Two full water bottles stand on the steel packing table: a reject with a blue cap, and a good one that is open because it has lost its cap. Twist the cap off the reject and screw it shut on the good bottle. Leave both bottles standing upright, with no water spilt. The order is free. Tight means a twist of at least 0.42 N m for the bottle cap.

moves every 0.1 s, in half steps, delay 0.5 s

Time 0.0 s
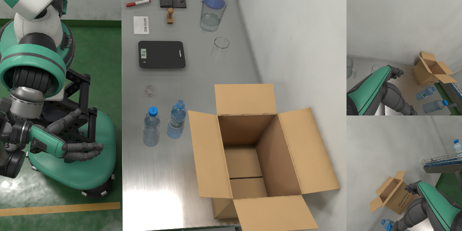C558 R462682347577527557557509419096t515488623i521606624m504606625r487607622l472604602e387749348 L514684492498548412401484494096t515512623i521394624m504394625r487393622l472396602e439715571

hold
Lm500502500
Li498500500m500519499r500511501l500502501
Li496500500m500544485r500542494l502524507
Li495500500m502554462r502563467l506554496
Lm502539457r503549448l507560468
Li498500500m502516470l505537455
Lr501503481l501510466
Lm500501494l500500486
Li500501500m500500496r500500495l500499494
R504504502500498500500t500506501i500494501m500494500r500494500l500496502 L500500500500502500500t500494501i500506501m500500497
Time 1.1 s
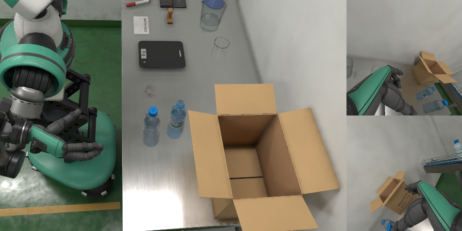C558 R462682347577527557557509419096t515488623i521606624m504606625r487607622l472604602e387749348 L514684492498548412401484494075t515512623i517395624m505448598r489451601l476439605e439715571

R512512507501496497500t500511501i500489501m500488500r500488500l500491504 L501500497499506498500t500489501i500511501
R527526516502490496500t500508501i500493501m500489500r500489500 L504502495499512498500t500488501i500514501
R543542524504486492500t500505500i500495500m500495500r500495500 L506504491496520498500t500487500i500514500
R558558533505480489500t500508501i500496500m500499500r500498500l500498501 L507506488496528498500t500488500i500513500
R567570539507476488500t501526500i500487501m500495500 L508508487493532497500t500487500i500513500
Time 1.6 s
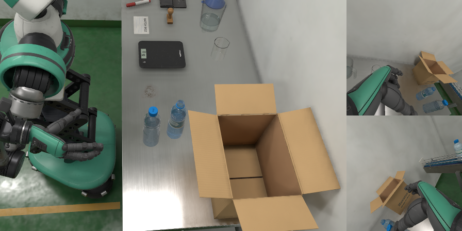C558 R462682347577527557558509419096t515488623i521605624m504606625r487606622l472604602e387749348 L514684492498548412401484494071t515512623i515396624m506456575r490460568l479462561e439715571

R574574542507474488500t500505500i500499500m500498500 L508508487493534497500t500488500i500505500
R575578544507474488500t500493499i500503499l501498501 L507508486495536496500t500496500i500505500
R572580543506474487500i500506499m500502500 L506508484494536494500t500498500
R568584541506472487500 L508508483494536494500t500498500
R559588535505476489500t500497500l500501500 L508508483495536496500t500493499i500507499m500500499l500500499
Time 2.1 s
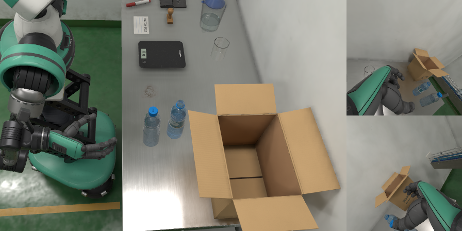C558 R470690352572522565566508425079t515500625i521593626m504595625r488595622l472595606e388756355 L514685491487546412401486508043t515494624i515416625m506456574r490460566l479461560e442717568

R547588531504482492500 L508506483495536496500t501478496i502522495m500500497r500500498l501500498
R534586526504490495500l500501500e492516546 L506506484493536497500t500495500i500504500m500501500r500499500l501500500
R523584521501494497500e472504530 L506506484493534497500t500506501i499491501m500500501l500500501
R514586514499496498500e454492514 L505508482495534496500r500500501
R507588510502496499500e449484503 L505508482495534496500i499493501
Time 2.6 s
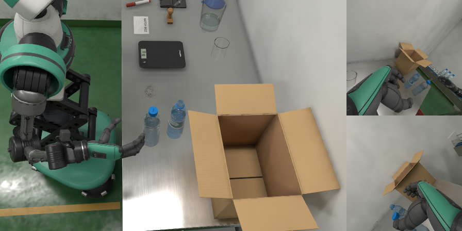C558 R489711364554510584584503446077t515501624i521593625m504593625r488594622l473593608e392767369 L515687487459543419409491541028t515484624i516425625m506456574r490460566l479461560e451720560

R503584508502496499500e452482496 L505506482495534496500
R502574506e461480488 L504504485495530496500
R503556505e474484491 L504504488496524498500
R502538503500500500500e489494498 L503504493499516498500
R501518504e499500503 L501500497499508498500
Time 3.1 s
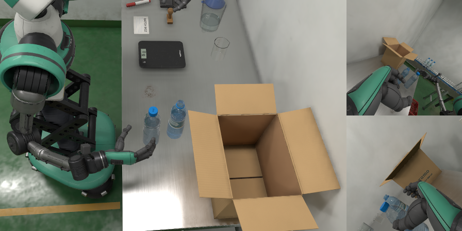C558 R495733370547506588588500453078t515500625i521593625m504594625r488594622l472594607e388770378 L516689483437541434426496567025t515481624i515425625m506456574r490460566l479461560e460718549

R499506503
hold
hold
hold
R504502509
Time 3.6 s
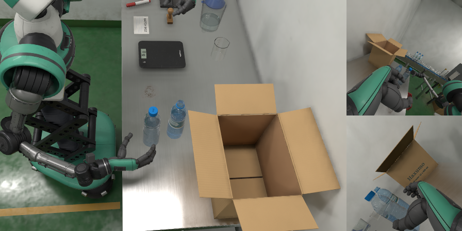C558 R496747371545505589589500455078t515500625i521593625m504594625r488594622l472594607e380766377 L517690481425541447442500582027t515482624i515424626m506456574r490460566l478461560e466712538

R511506519
R520512537e493492493
R525514548500502500500e491490487
R524512551
R522506548
R523500545
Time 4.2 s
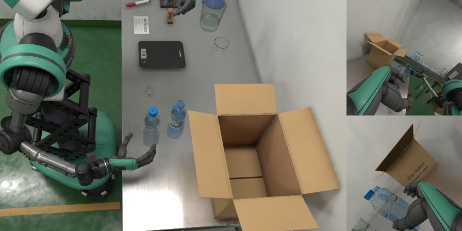C558 R497748372545505589589500455078t515500625i521593625m504594625r488594622l472594607e380766378 L517690481425541447442500582027t515482624i515424626m506456574r490460566l478461560e467712537

R522500543498500501500t500502500i500497500m500497500r500497500l500498501
R521500539t500508500i500491500m500492500r500492500l500492502
R519498536t500511500i500488500m500488500r500488500l500489502
R515498531t500511500i500488500m500488500r500488500l500489501
R512498526t500510500i500488500m500488500r500488500l500489500
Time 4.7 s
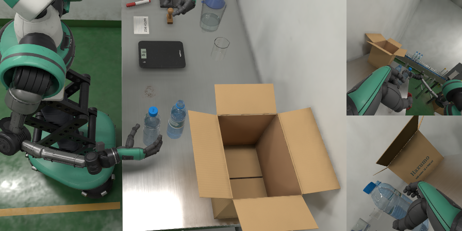C558 R503751384546505589589500454078t515500625i521593625m504594625r488594622l472594607e379766377 L517690481425541447442500582027t515482624i515424626m506456574r490460566l478461560e467712537

R510500522t500510500i500488500m500488500r500488500l500497500
R508500519t499500500i500488500m500488500r500488500l500504500
R507500514t500496500i500489500m500488500r500488500
R506498508t502523495i500491497m500497498r500497499l500499500
R503500505t505550482i499482493m500494496r500499499l500498500
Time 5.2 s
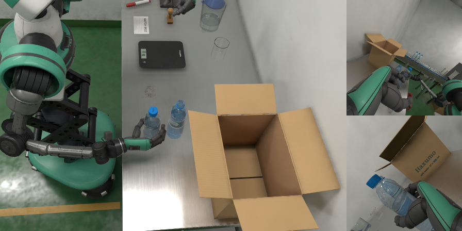C558 R508751393546505589589500454053t515512625i521579625m504580625r488580622l472582609e382767377 L517690481425541447442500582027t515482624i515424626m506456574r490460566l478461560e467712537

R501500504t508562466i499474487m500490493r500503500l500497500
Rt505550473i499471488m500490496r501491497l500495501
Rt504542478i500470488m500496498r501489497l501492501
Rt503537481i500473490r500493498l501490501
Rt503539480r500497500
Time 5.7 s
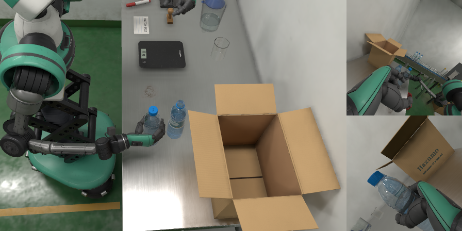C558 R509751396546505589589500454030t516520624i521565624m504565624r488567621l473582609e384768377 L517690481425541447442500582027t515482624i515424626m506456574r490460566l478461560e467712537

Rt503541479i500475491r500498500l501491501
hold
Rt503542478m501499500r500499500l501491501
Rt503542478i503477493r500502500l503493500
hold
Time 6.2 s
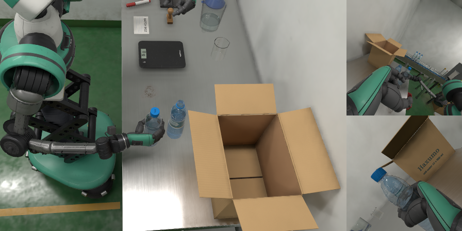C558 R510751397546506589589500454014t518531620i521563621m504556619r488564620l472582609e384768377 L517690481425541447442500582027t515482624i515424626m506456574r490460566l478461560e467712537

R500500500t502542478r500499500l503493500
R499496498501500502500i503475492r500493498
R498484501502500499500
R494470506501498497500r500501500
R486456526499490496500t503542478i504475491r500506502l501493500
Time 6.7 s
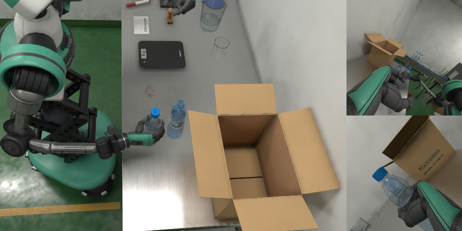C558 R510750397546506589589499454014t517531620i517564621m505556620r488565621l472579609e384768377 L517690481425541447442500582027t515482624i515424626m506456574r490460566l478461560e467712537

R476448557499480498500
R473452585498472501500t502541478r500498500
R479468603498466501500i504478493r500493498l500494501
R488482609499464498500r500495499
R494488610499464498500i500481494r500505501
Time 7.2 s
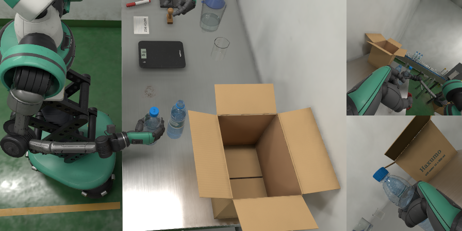C558 R509747397545505589589498455013t516531620i516562621m505555619r488562620l473578609e384768376 L517690481425540447442500582027t515482624i515424626m506456574r490460566l478461560e467712537

R497490610500466500500t504544478i494487497r500506501l499493501 L501504497
R500492613498466501500 L500508493
R508492613497466499500t505543479i498482494r500494498l501494500 L500518486
R519494612499464498500 L502528477
R525496610499464498500 L502538470
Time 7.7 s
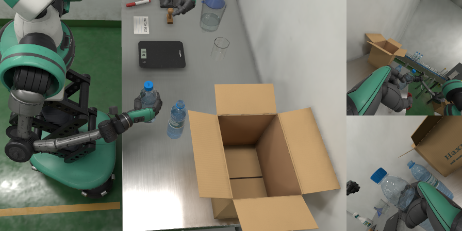C558 R503739421520505598598498480013t514528620i527558620m505555619r488562620l474579609e389767372 L517690481425541447442500582027t515482624i515424626m506456574r490460566l478461560e467712538

R527498609497466499500r500503501l502494500 L504542466
R523496600497470499500t506542479r500507502 L502544467
R520496585497474499500 L501540468
R515496562497480499500r500497499 L500534471502500499500
R510496541499488498500r500492498 L500524478
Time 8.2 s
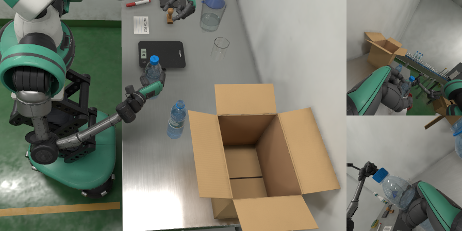C558 R504738449489504599599497511014t513529620i523561621m505555619r488561619l471577608e409770372 L517695477425541447442500582027t515482624i515424626m506456574r490460566l478461560e467714537

R504498521499494498500 L498514487
R501498509r500504501
hold
Rt507542480r500506502l502494500
Rr500497499
